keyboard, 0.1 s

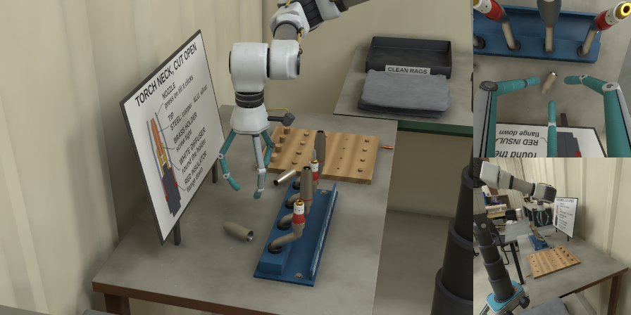R 15 724 1188, 1 100 -1, -66 0 -75, 51, tips 0 -32 199, 27 16 200, -28 16 199. Base. Camera 869, -1 48 88, 100 2 0

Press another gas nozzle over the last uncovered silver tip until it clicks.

> a5 f18 w1 x1
